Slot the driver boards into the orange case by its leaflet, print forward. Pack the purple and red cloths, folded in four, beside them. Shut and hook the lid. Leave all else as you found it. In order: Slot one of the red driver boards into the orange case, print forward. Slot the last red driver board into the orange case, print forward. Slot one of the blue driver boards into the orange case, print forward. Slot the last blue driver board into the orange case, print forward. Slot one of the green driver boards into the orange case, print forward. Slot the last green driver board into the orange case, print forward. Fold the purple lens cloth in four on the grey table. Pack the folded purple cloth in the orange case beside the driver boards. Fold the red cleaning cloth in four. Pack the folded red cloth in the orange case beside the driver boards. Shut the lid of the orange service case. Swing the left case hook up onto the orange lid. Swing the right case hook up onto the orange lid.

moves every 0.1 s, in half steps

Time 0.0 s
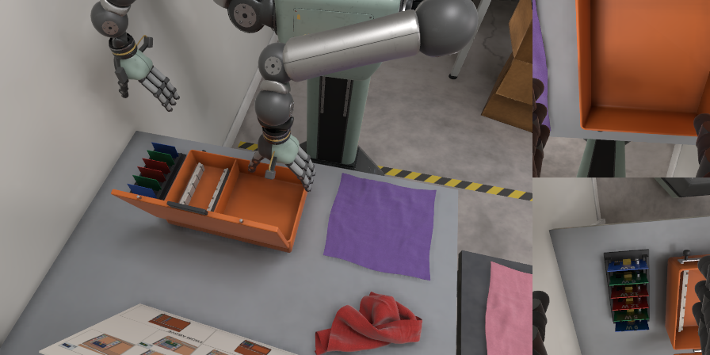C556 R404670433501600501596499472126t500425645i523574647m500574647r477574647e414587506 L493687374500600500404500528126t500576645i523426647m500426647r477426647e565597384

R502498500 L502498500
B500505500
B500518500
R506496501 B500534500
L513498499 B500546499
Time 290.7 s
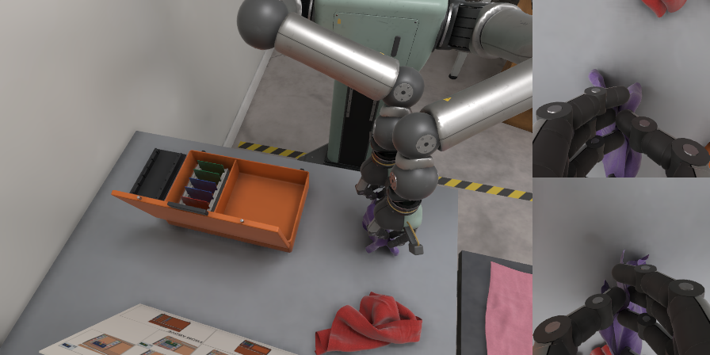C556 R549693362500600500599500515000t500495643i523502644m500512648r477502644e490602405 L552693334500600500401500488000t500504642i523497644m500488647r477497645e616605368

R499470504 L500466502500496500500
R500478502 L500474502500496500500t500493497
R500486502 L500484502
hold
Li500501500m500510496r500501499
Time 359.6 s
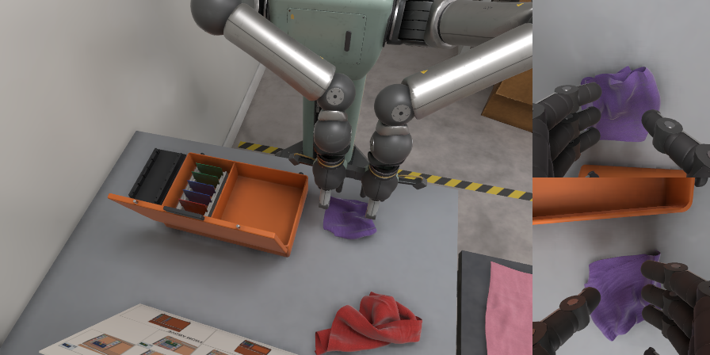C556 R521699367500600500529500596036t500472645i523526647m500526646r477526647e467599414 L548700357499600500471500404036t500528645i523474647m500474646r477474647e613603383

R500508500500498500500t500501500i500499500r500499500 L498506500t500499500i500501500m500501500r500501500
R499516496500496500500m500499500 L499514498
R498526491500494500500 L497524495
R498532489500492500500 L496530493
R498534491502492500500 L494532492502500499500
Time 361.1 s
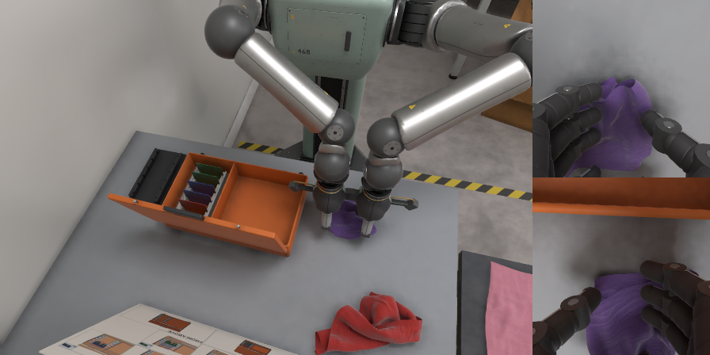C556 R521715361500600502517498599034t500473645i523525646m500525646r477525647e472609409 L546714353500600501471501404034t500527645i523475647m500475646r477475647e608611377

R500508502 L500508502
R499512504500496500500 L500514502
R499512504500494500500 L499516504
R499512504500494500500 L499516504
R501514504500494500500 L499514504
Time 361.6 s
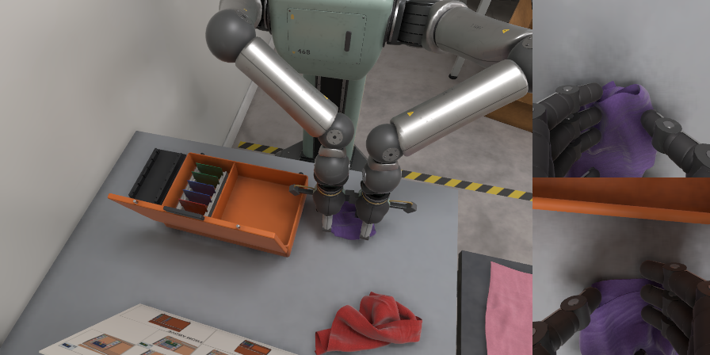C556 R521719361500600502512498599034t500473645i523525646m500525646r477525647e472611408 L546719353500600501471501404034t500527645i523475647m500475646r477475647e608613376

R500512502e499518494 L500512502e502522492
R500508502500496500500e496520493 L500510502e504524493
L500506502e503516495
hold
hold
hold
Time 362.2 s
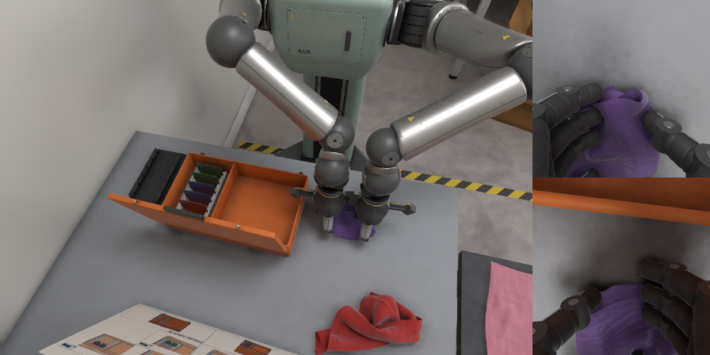C556 R521720361500600502510498600034t500473645i523525646m500525646r477525647e472613407 L546720353500600501471501404034t500527645i523475647m500475646r477475647e608616375

R500494502500498500500
R500490502r500501500
R501492502500498500500
R503496503
R503504503 L500500502
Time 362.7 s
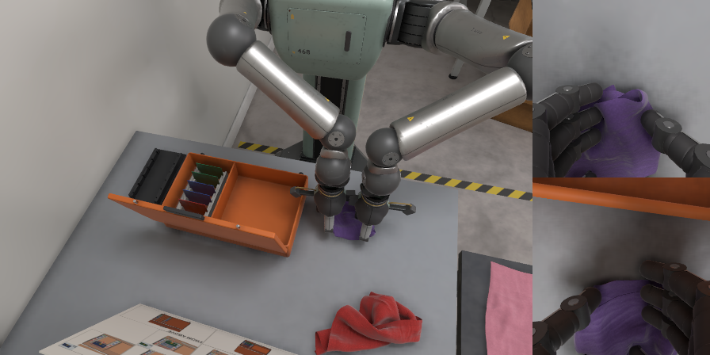C556 R522719361500600502508498600034t500473645i523525646m500525646r477525647e473613407 L546720353500600501471501404034t500527645i523475647m500475646r477475647e608616375

R501510502 L500502502
hold
R497502503 Lm500499501
Rr500499500
hold
hold
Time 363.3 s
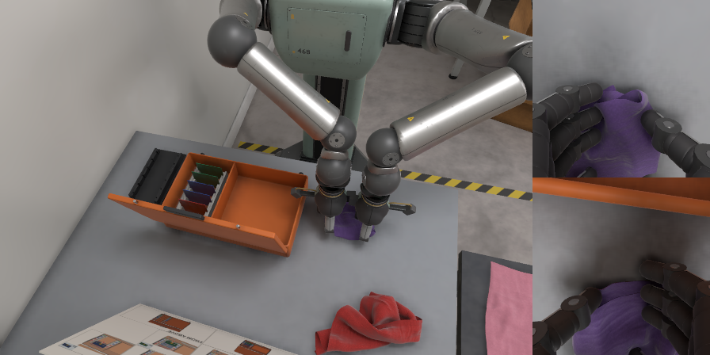C556 R522720361500600502508498600034t500473645i523525646m500525646r477525647e473613407 L546721353500600501471501404034t500527645i523475647m500475647r477475646e608616375

Lt500499500m500501500
R499502504500500500500t500505499i500497500m500498500r500497500 Lt500494498i500503499m500503499r500503499
Rt500510497i500495499m500495499r500495499 Lt500489497i500506499m500506499r500505499
Rt500513496i500493498m500494498r500493498 Lt500487496i500507498m500507498r500507498
R498502500t500512497m500494499r500493499 Lr500506499
Ri500495499m500495499r500494499 L498500500t500492498i500505499m500506499r500506499
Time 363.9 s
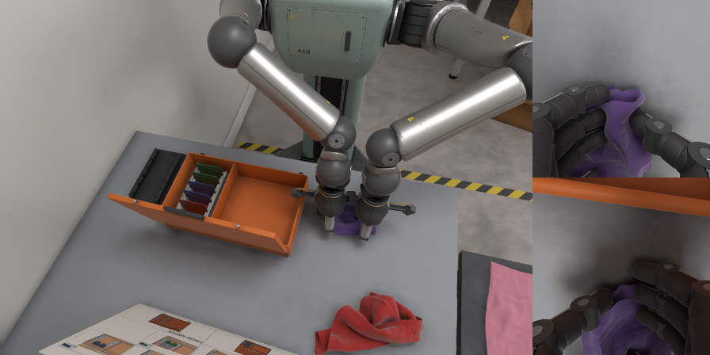C556 R522721361500600502508498600016t500485642i523518645m500519645r477519645e473614407 L546721353500600501471501404017t500515642i523482645m500480645r477481645e608617375

R499500498t500506499i500496500m500496500 L499500498m500505500
R497500497t500504499i500496500m500496500r500496500 L497500497t500495499i500503500m500505500r500504500
R497500497t500504500i500496500m500496500r500496500 L497500497t500496499i500503500m500505499r500504500
R499500498t500503500m500496500r500496500 L497500497t500496499i500504500m500506499
R499500498t500503500i500497500m500496500r500495500 L497500497t500496499r500503499
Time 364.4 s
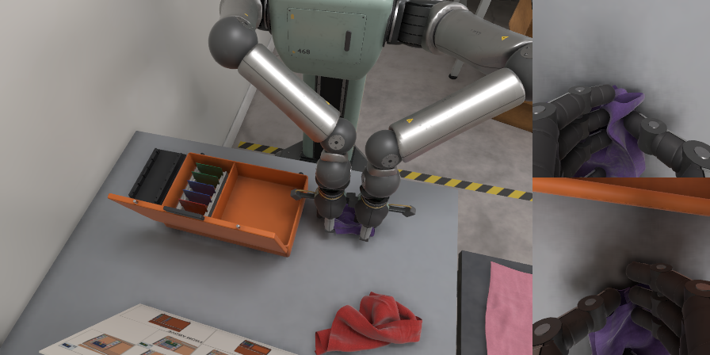C556 R522721360500600502508498600005t500491641i523513645m500514645r477515645e473614407 L546721352500600501471501404010t500511641i523486645m500484645r477486645e608617375

R499500496t500504499i500497499m500496499r500495499 L497500497m500506499r500503499
R499500496i500497500r500495499 L497500495t500496499i500503499
R499500498t500504499i500497500m500497500r500496499 Lm500506499r500503500
R499498498i500497500m500497500 L499500498t500496499
R497498497m500496500r500497500 L499500498t500496499i500502500m500506499r500503500
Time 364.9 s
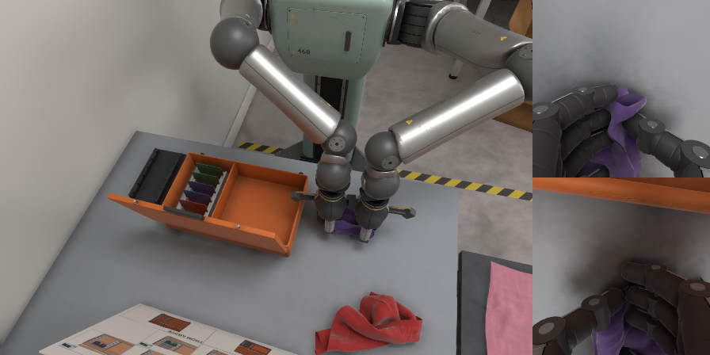C556 R522721359500600502508498600000t500494641i523509644m500512645r477510644e474614407 L545721350500600501471501404008t500510641i523488644m500485646r477487645e607617375

R497500497t500503500i500498500 L497502497i500502500
R499500498i500498500m500495499r500497500 L497502497t500495499i500502500m500506498r500503499
R499500498t500504499i500498500 Li500502500m500507499e490492500
Rm500494498r500497499 L498502500r500503499e485476505
Rt500505498i500498499m500493498 Li500502500r500503500e478468507
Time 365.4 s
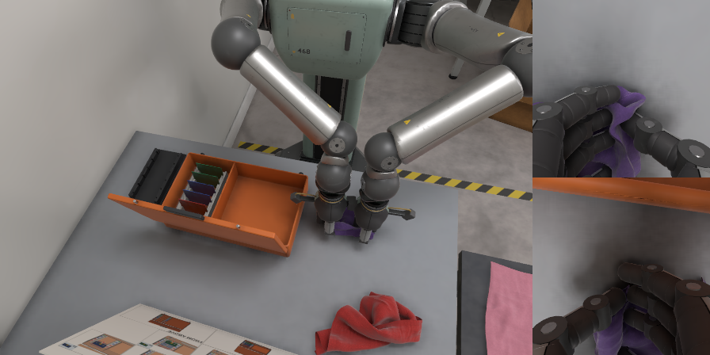C556 R522721358500600502508498600000t500495641i523507644m500512646r477507645e474615407 L545721350500600501471501404004t500508641i523490645m500487646r477489645e605614375

Lt500496499i500503500m500507499r500503500e475466509
Ri500499500 Lt500496499r500503500e473464510
Rr500498500 L498502500t500495498m500507498r500503499
R499502498 L499502498i500502499r500504499
Ri500499500e497516495 L499502498t500494498i500502499m500507498
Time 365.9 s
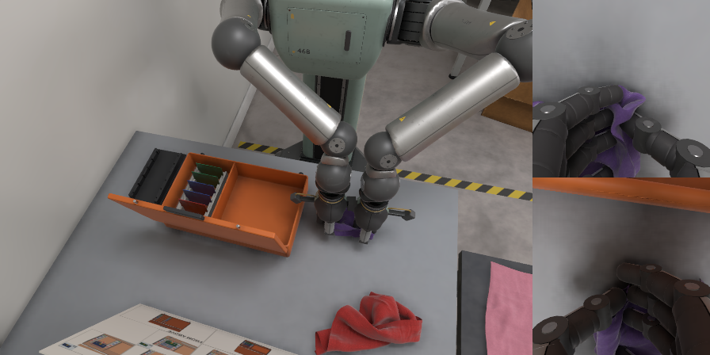C556 R522721358500600502508498600000t500495641i523506644m500512646r477506645e475615406 L545721349500600501471501404002t500507642i523492645m500488646r477491645e601607377

R499502498 L499502498
Rm500492498r500498499 Le492498500
Li500502500
Lm500508498
Rt500505498 Lr500504499
Li500502499
hold
Ri500499500 Lt500494497
hold
R498502501
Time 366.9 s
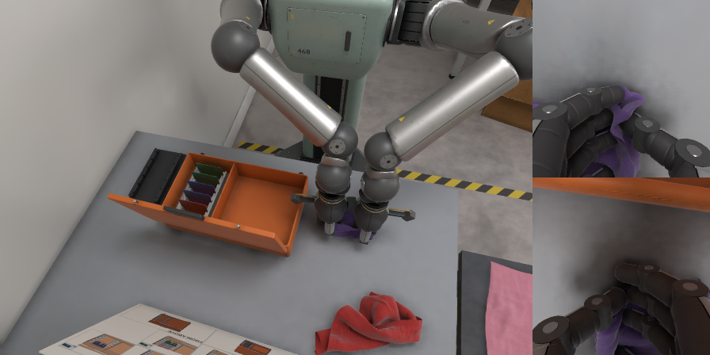C556 R522721357500600502508498600000t500495641i523504644m500512646r477506644e474616406 L545720349500600501471501404002t500507642i523494644m500487647r477492645e600607377

hold
Rr500498500
R498498501 L498498501
R498492501498504500500 L500492502e507508497
R498480501498508500500t500505498 L500482502e515510497
R499466504498510501500t500505498m500492497 L499468504498500500500e521508499
R500456508498510500500i500499500 L501458506498500501500m500508497e522502503
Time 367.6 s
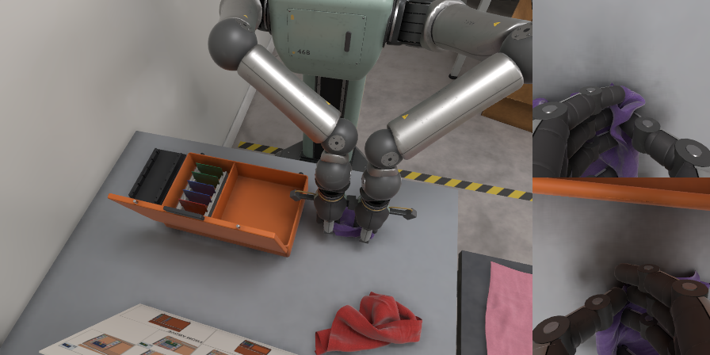C556 R522717357500600501513499599000t500496641i523504644m500512647r477504644e473614407 L545717349500600501471501404001t500507642i523494644m500488647r477493645e604608377

R500454508499508498500t500505498r500499500 L500454508i500502500e522504503
R498454508498508500500m500491497 L501454506e520506503
R500454508500506500500 L501456506e516500504
R500454508500506498500t500506498 L500454508r500503499e510488509
R500452510500506498500i500499500 L500452510501500502500e509480512
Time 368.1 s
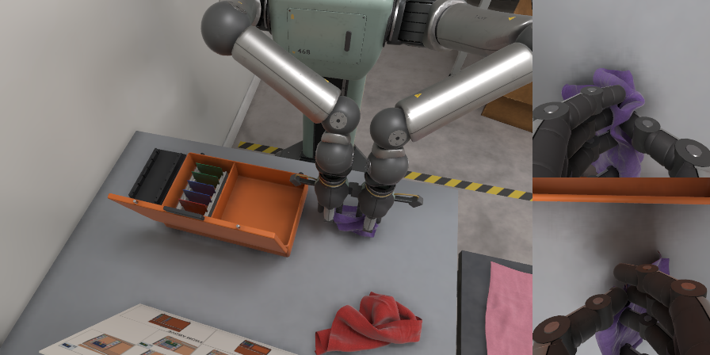C556 R522705359501600500520500598000t500496642i523503644m500512647r477503644e470607410 L546705350499600500471500404001t500507642i523494645m500488647r477493645e609607379

R501454515499506498500r500499500 L501454513t500493497
R501454515499506498500m500490496 L503454513
R501456513500506498500t500506497i500499500 L503456513e507476516
R503454513500506498500r500499499 L503456513500500502500m500509497e506474518
R501456515500506498500m500489496 L505458514e509478516
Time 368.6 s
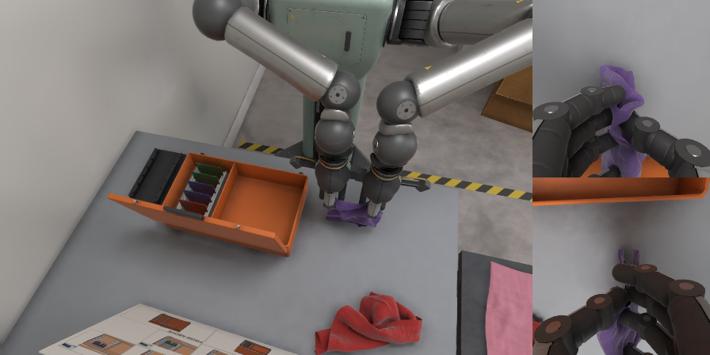C556 R523693362503600499525500597000t500497642i523502644m500512647r477503644e468600413 L546693353497600500471500404001t500507642i523494645m500488647r477493645e613600384

R501462515500506500500 L505462514e507484514
R502472511500504500500 L501472513502500500500i500502499e504490509
R500482508 L500480508r500503499
R499490506
L500496502
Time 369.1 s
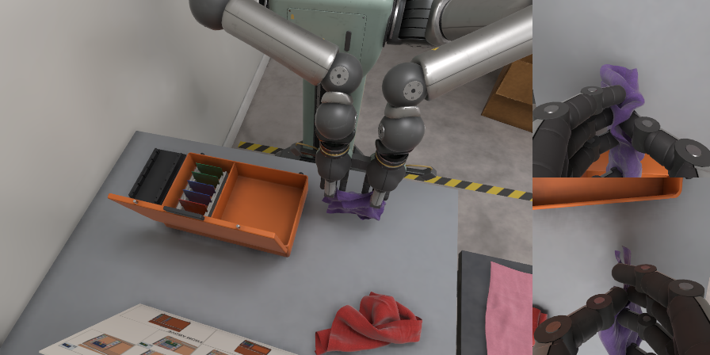C556 R523686364503600499528500596000t500497642i523502644m500512647r477502644e467597416 L547686355497600501471500404001t500507642i523494645m500488647r477493645e614597387

hold
hold
hold
hold
hold
